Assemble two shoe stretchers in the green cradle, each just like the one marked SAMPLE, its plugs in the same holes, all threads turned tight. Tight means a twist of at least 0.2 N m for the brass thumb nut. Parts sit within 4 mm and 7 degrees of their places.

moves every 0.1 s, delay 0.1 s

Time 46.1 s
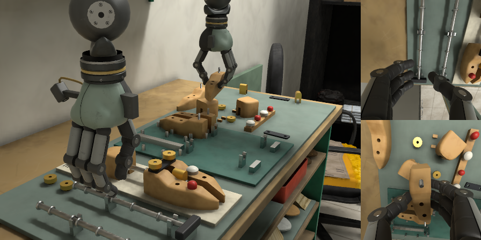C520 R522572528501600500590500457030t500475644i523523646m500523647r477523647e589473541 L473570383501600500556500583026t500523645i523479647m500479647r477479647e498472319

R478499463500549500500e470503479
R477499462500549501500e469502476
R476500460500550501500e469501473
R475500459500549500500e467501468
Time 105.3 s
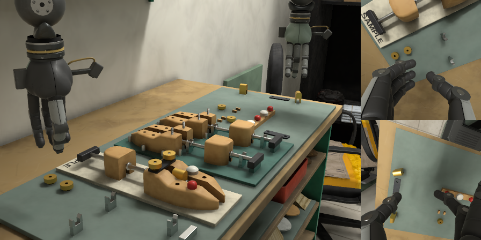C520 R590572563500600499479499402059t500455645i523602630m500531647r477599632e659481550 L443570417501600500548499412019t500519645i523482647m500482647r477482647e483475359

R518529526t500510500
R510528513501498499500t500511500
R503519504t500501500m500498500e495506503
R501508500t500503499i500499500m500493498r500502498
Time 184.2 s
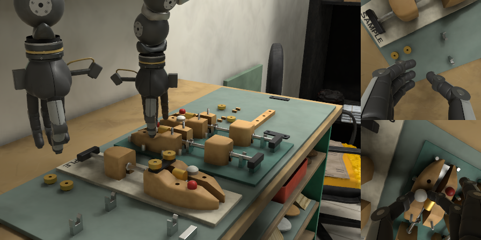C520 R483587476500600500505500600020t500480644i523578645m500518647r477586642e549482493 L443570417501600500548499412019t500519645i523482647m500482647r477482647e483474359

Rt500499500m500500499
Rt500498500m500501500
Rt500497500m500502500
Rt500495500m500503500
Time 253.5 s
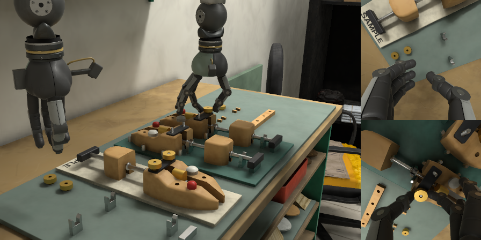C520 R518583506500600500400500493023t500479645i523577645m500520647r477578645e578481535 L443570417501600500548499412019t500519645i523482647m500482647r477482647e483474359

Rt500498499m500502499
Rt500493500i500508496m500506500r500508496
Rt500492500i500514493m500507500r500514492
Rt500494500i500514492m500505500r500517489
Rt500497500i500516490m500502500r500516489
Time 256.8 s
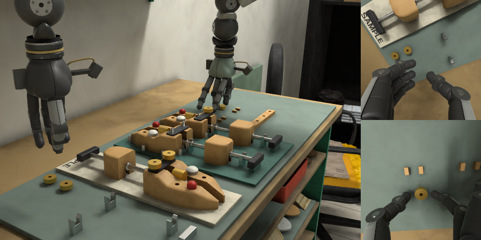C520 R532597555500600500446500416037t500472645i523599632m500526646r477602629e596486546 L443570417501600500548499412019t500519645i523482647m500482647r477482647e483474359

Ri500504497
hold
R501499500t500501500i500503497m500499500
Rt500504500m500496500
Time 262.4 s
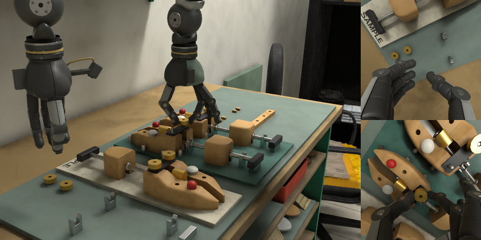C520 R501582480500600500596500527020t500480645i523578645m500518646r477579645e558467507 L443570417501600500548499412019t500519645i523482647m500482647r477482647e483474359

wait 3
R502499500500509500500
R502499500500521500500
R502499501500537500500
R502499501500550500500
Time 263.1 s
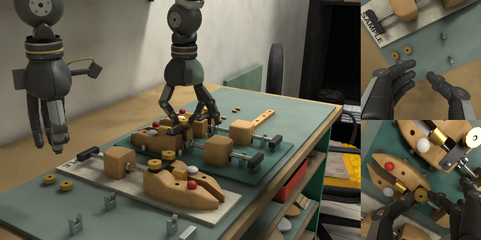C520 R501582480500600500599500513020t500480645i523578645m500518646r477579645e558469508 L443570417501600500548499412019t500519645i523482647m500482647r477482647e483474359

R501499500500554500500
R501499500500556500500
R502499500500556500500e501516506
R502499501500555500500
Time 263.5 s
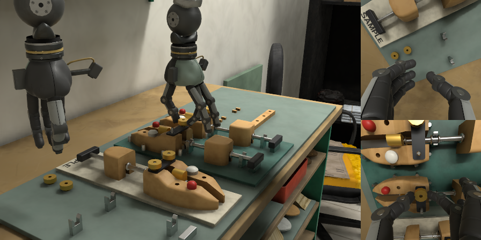C520 R501582480500600500579500439020t500480645i523578645m500518646r477579645e559476512 L443570417501600500548499412019t500519645i523482647m500482647r477482647e483474359

R501499500500555500500
R501499500500556500500e499509500
R502499500500557500500e499504499
R502499500500556500500e499502499
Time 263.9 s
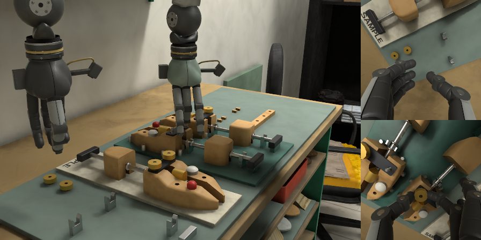C520 R501582480501600500509500400020t500480645i523578645m500518646r477579645e559481514 L443570417501600500548499412019t500519645i523482647m500482647r477482647e483474359

R502499500500556500500e499503499
R501499501500556500500e499499498
R502499501500556500500e499500498
R502499500500556500500e499502499
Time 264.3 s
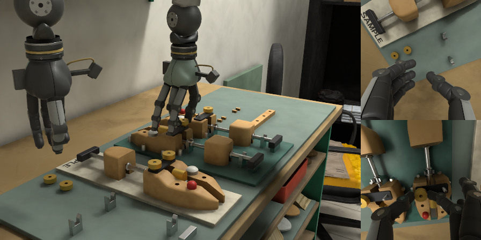C520 R501582480500600500431500427020t500480645i523578645m500518646r477579645e559481514 L443571417501600500548499412019t500519645i523482647m500482647r477482647e483475359

R501499500500556500500e498501497
R501499500500555500500e499502499
R501499500500549500500
R501499501500539500500
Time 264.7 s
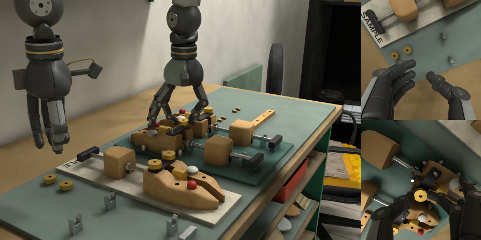C520 R501582480501600500400501502020t500480645i523578645m500518646r477579645e559482514 L443571417501600500548499412019t500519645i523482647m500482647r477482647e483475359

R502499501500523500500
hold
hold
hold
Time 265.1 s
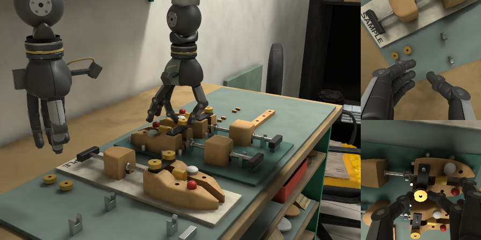C520 R501582480501600500407500538020t500480645i523578645m500518646r477579645e560485515 L443570417501600500548499412019t500519645i523482647m500482647r477482647e483475359

R502500500500497500500t500505498m500493498
R502499500500491500500t500499500m500499500e498495497
R502498501500474500500m500501500
R502498501500456500500t500499500
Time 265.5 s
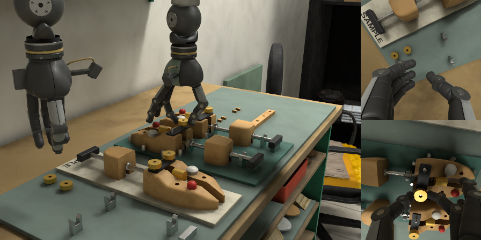C520 R501582480501600500405501532021t500479645i523578645m500518647r477579645e559484514 L443570417501600500548499412019t500519645i523482647m500482647r477482647e483474359

R501498500500448501500t500499500m500501500e498485494
R501497500500447501500t500499500
R502497500500447500500t500497500m500502500
R502499500500447500500
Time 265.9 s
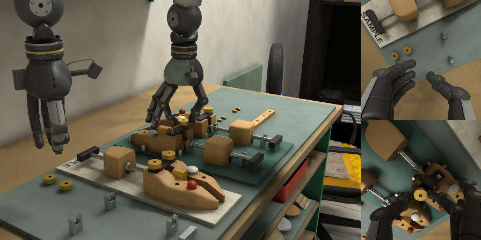C520 R501582480500600500408500462025t500478645i523578645m500520647r477579645e559477513 L443571417501600500548499412019t500519645i523482647m500482647r477482647e483475359

R502500500500446500500e497485490
R502499500500446500500t500499500i500510495m500502500r500510495
R501498500500447500500i500514492r500514492
R502499501500447500500i500517489r500514492
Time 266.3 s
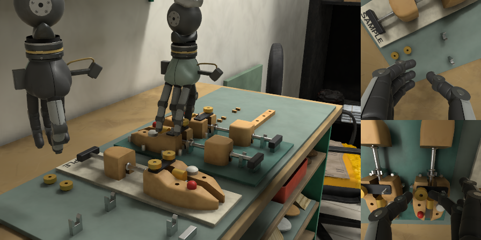C520 R501581480500600500464500407029t500475645i523579645m500522647r477580644e558471509 L443570417501600500548499412019t500519645i523482647m500482647r477482647e483475359

R502500501500446500500i500516489r500513491
R502499500500445500500r500511492e498498496
R502499500500447500500i500508494r500509493e499503500
R502499501500447500500e499503500
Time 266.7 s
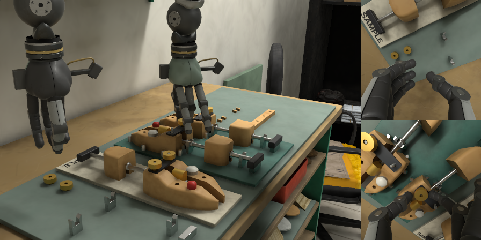C520 R501581480501600500542500409030t500475645i523599633m500523647r477597634e558467506 L443570416501600500548499412019t500519645i523482647m500482647r477482647e483474359

R501499501500446500500i500502498e499501498
R501499500500446501500e499501498
R502500500500446501500r500501499e499502499
R502500501500447500500e499504500
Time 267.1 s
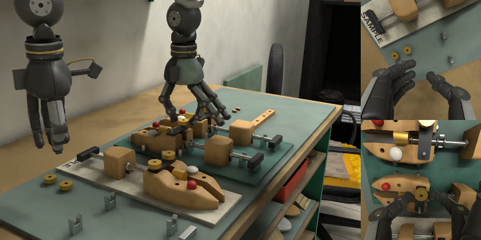C520 R501581480500600500594500467030t500475645i523602630m500523647r477602630e558467506 L443571417501600500548499412019t500519645i523482647m500482647r477482647e483475359

R502501500500453500500
R502501500500462500500e498505499
R501500500500478500500
hold
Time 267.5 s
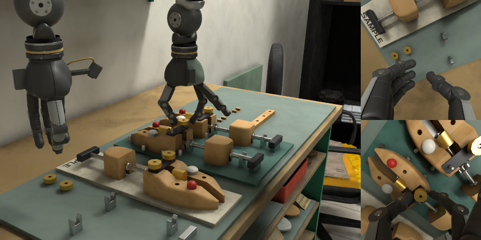C520 R501582480500600500593499536030t500475645i523602629m500523647r477602629e558467507 L443570417501600500548499412019t500519645i523482647m500482647r477482647e483475359

hold
hold
R502499500500501500500t500504500m500496500
R502499500500503500500t500506500m500495500
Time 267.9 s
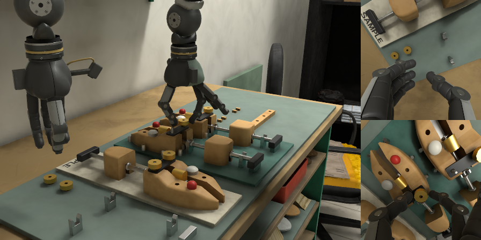C520 R501582480501600500591499541030t500475645i523602629m500523647r477602629e558468507 L443570417501600500548499412019t500519645i523482647m500482647r477482647e483474359

R502499500500505500500m500495500
R502499500500508500500t500506500m500494500
R502499500500516500500t500503499m500496499
R502500500500526501500t500506497i500497503m500490496r500497503
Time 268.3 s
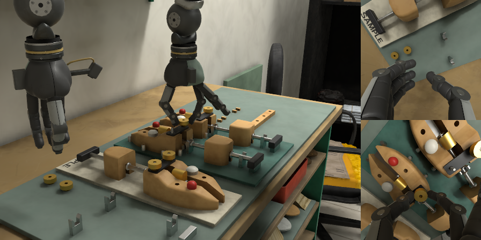C520 R501582480501600500595499532022t500479646i523602629m500519647r477602629e558468507 L443570417501600500548499412019t500519645i523482647m500482647r477482647e483474359

R502500501500539501500t500510496i500494505m500484493r500494505
R501499500500550500500t500511496m500484493
R501499500500556500500t500512496i500494505m500484494r500494505
R501499500500557500500i500494505r500494505
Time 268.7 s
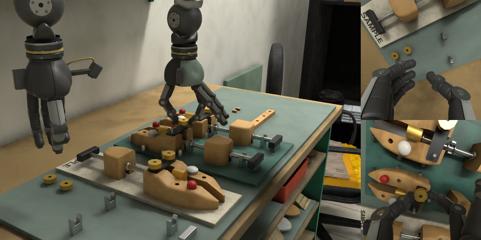C520 R501582480500600500595500469020t500480645i523597634m500518646r477597634e558473510 L443570417501600500548499412019t500519645i523482647m500482647r477482647e483474359

R501499501500556500500t500511496i500493505r500493505
R502499501500556500500
R502499500500557500500i500496503r500495503e500510502
R502499500500557500500i500495503r500494503e499503499
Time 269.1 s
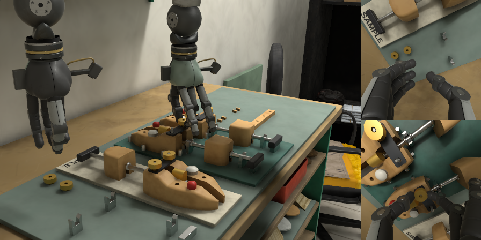C520 R501582480501600500540500408020t500480645i523590639m500518646r477590639e559481514 L443570417501600500548499412019t500519645i523482647m500482647r477482647e483474359

R501499500500556500500i500495503r500493504e498499497
R502499500500557500500i500498501r500493504e499502499
R502499500500557500500i500498501r500494503e499499498
R502499500500557500500i500497501e499502499
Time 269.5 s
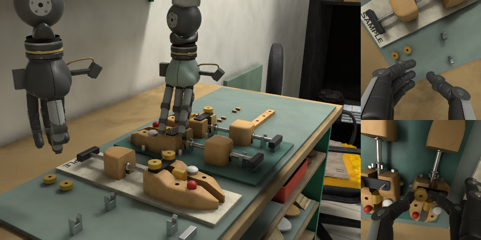C520 R501582480501600500458500409020t500480645i523586642m500518646r477583643e559482514 L443571416501600500548499412019t500519645i523482647m500482647r477482647e483474359

R501498501500556500500e499503499
R501499501500558500500i500497502r500497501e499501499
R502499500500557500500i500496502e499501499
R501499500500555500500e499498498
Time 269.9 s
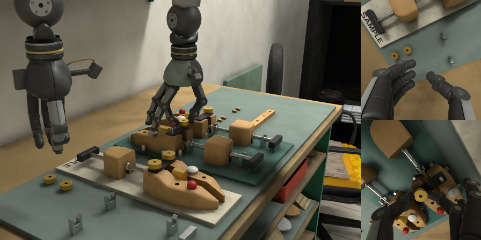C520 R501582480501600500404501472020t500480645i523583643m500518646r477579645e559482514 L443570417501600500548499412019t500519645i523482647m500482647r477482647e483474359

R502499501500548500500i500498500
R502499501500539500500i500499500
R501499501500523500500i500498501e499505500
R502499500500508500500
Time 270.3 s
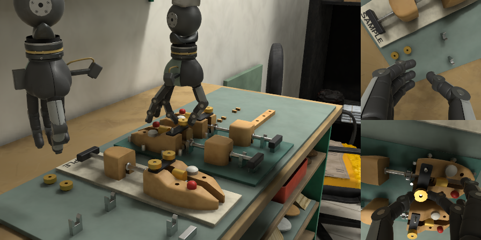C520 R501582480501600500406501535020t500480645i523579644m500518646r477578645e560483514 L443570417501600500548499412019t500519645i523482647m500482647r477482647e483475359

R501499500
hold
hold
R502498500500497500500t500508497m500488496
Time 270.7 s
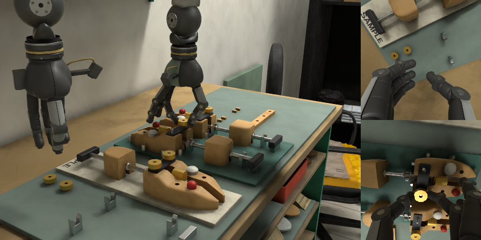C520 R501582480501600500408501538020t500480645i523578645m500518646r477578645e559483514 L443570416501600500548499412019t500519645i523482647m500482647r477482647e483474359

R502498500500491500500t500502499m500497499
R502498500500473501500t500499500m500501500
R502497500500456501500e497487493
R502497501500448500500t500499500
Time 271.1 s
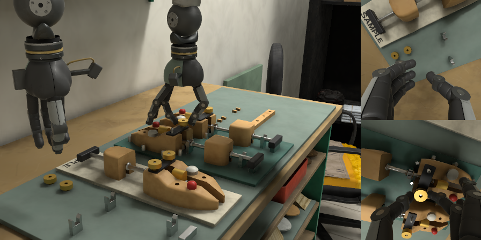C520 R501582480500600500401500511023t500479645i523577646m500519647r477578645e559482514 L443571417501600500548499412019t500519645i523482647m500482647r477482647e483474359

R502497500500446500500t500499500m500501500
R502498500500447500500t500497500m500503500
R502499500500446500500e496485489
R501500501500445500500
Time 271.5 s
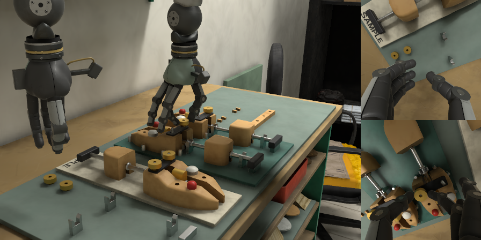C520 R501581480500600500423500437027t500477645i523577646m500521647r477578645e559476512 L443570417501600500548499412019t500519645i523482647m500482647r477482647e483474359

R502499500500445500500i500508496r500508496
R502499500500447500500i500514492r500514492e497486488
R502499500500447500500i500516491r500514492e498490491
R502499500500446500500i500513491r500513491e498498495
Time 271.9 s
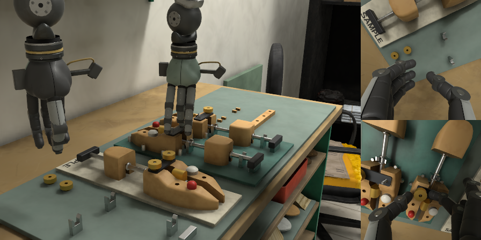C520 R501582480501600501493501400030t500475645i523586641m500523647r477586641e558468508 L443571417501600500548499412019t500519645i523482647m500482647r477482647e483474359

R502499501500447500500i500512491r500510493e499500498
R501499501500447500500i500509493r500508494e499500498
R502499501500446500500i500507494e499500498
R502500500500446500500r500504497e499502499
